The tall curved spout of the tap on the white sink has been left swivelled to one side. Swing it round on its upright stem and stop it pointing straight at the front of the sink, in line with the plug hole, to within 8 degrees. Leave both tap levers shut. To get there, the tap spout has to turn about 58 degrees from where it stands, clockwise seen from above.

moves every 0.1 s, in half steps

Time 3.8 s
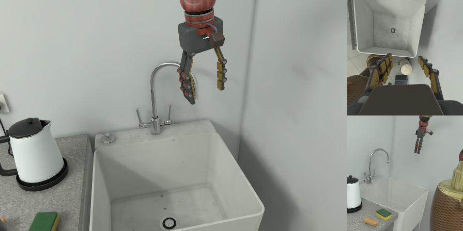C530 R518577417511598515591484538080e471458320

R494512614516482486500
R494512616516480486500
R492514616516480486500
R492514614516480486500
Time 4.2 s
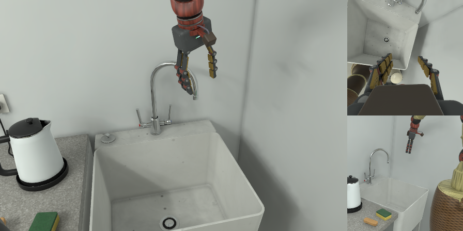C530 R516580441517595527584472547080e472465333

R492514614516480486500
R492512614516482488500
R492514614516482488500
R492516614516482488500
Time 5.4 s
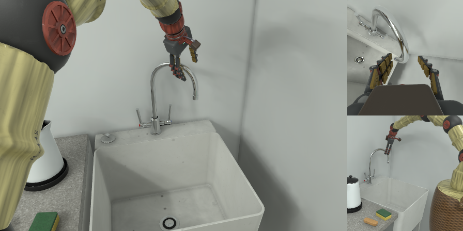C530 R510595503523584550562448559080e473501369

R499522532
R499518518
R501510508
R500504502
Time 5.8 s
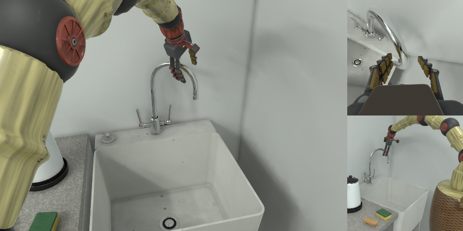C530 R510599507523583550562448559080e473508373

R500500498502500500500
hold
hold
hold
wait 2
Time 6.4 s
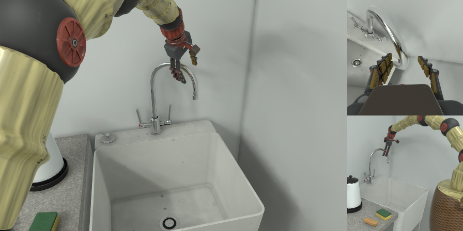C530 R511599508522583551562447558080e473508374

R497492493
R495490491
hold
hold
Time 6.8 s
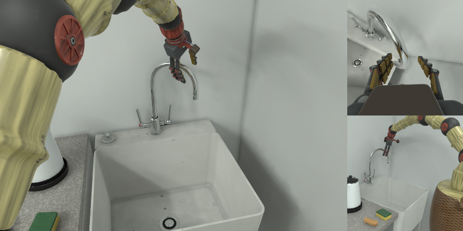C530 R510598507523583551562447558080e473507373

R498496498
hold
R498496498500500500460
R499496496500500500460
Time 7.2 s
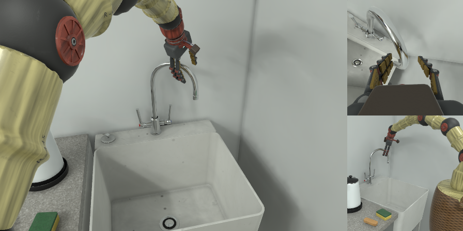C530 R510599507522583551562447558080e473508373

R499496496500500500460
hold
R497494495500500500460
R497494495500500500460
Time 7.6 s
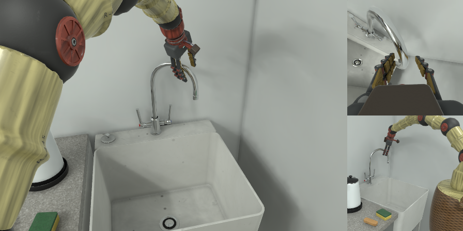C530 R510598507522583551562448559060e473508373

R497496495500500500460
R499496496500500500460
R499496496500500498460
R499494496502500498462
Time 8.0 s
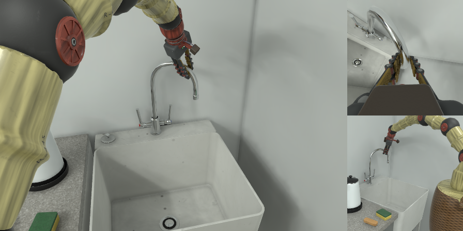C530 R510599507523583551562447559026e473508373

R499494496
R499492496500500500500
hold
hold
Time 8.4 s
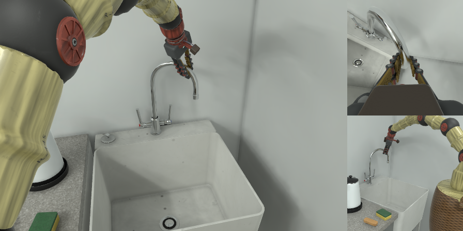C530 R510599507522584550563448559025e473508373

hold
R498494489503502496500
R495494483503508496500
R490494474503516496500
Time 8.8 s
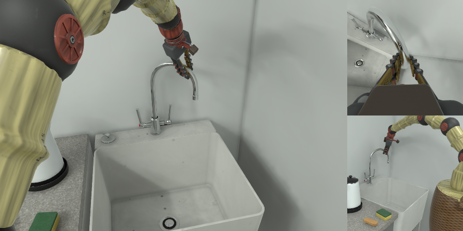C530 R510599506524584549566449555025e472507373

R485494465503522496500
R478494458501528496500
R473494453501532496500
R469494453499534496500
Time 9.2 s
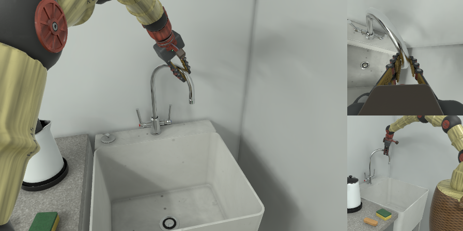C530 R506599498535583543577448538025e467503370

R467494454499534496500
R464494456497534495500
R462494458497534495500
R460492459497536495500
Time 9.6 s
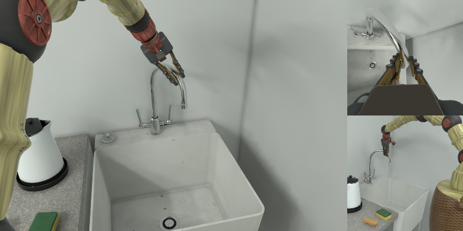C530 R499599491545583533584448516025e460501369

R458492461497536495500
R455492465497534495500
R454492468496534497500
R454492472496532497500
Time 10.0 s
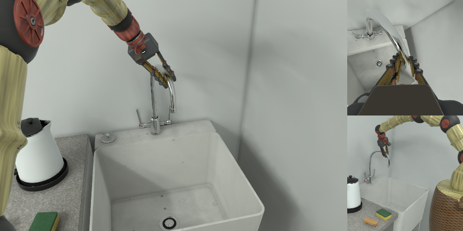C530 R492599486551583521586449495025e454503371

R457492475496530497500
R463492480496524497500
R470492483496520497500
R478492486496512497500
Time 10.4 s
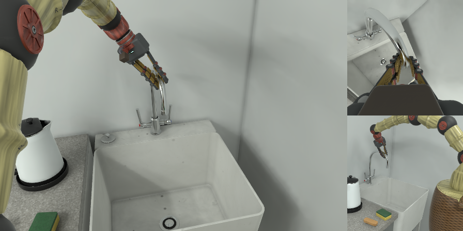C530 R484599483554583509583449477025e449507374

R485492490496506497500
R493492491496502497500
hold
hold
R497492491496498497519
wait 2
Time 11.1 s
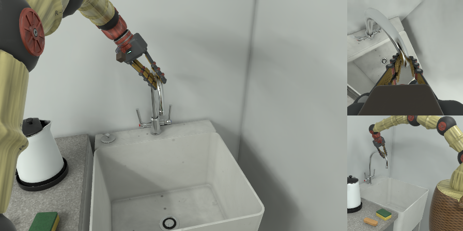C530 R483599483554584508582449475025e448508375

hold
hold
R498498500
hold
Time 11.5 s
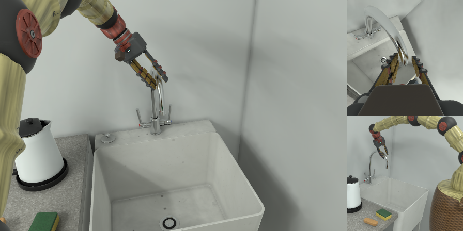C530 R483598481555583507582448476044e448509375

hold
R498496498500500500540
R491482493500500500540
R481466491500500500540
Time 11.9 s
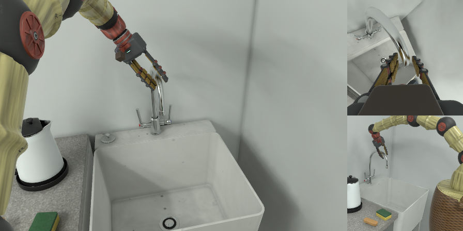C530 R482598482555583507582447477044e448509375

R465444490500500500540
R451426492500500500540
R440410493500500500540
R439406490500500500540
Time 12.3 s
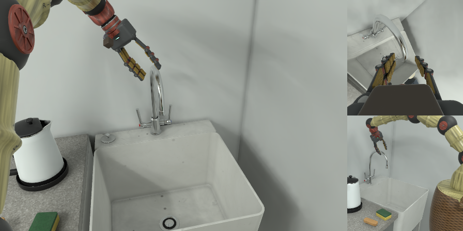C530 R473585481555583507582447477067e443503373

R443412491500500500540
R455426491500500500535
R469448493
R483468493
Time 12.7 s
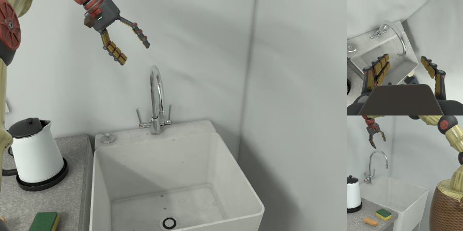C530 R463570480555583507582448477102e439498370

R494484497
hold
hold
hold
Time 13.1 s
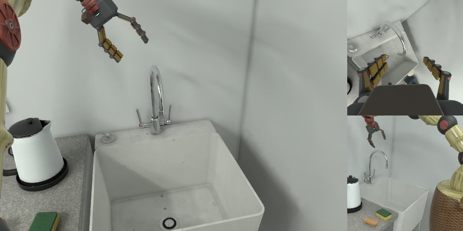C530 R462568480555583507582447477110e438498370

R501496494
hold
hold
hold
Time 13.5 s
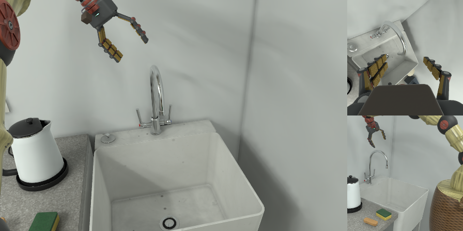C530 R462568479555583507582447477110e438497370

hold
hold
hold
hold
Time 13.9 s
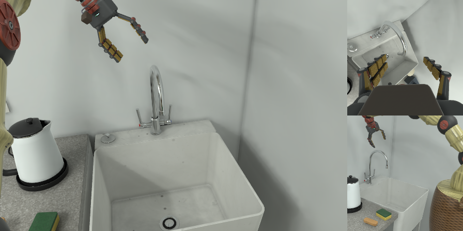C530 R462568480555583507582447477110e438497370

hold
hold
hold
hold
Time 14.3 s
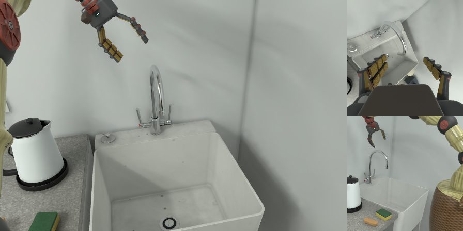C530 R462568480555583507582447477110e438497370

done
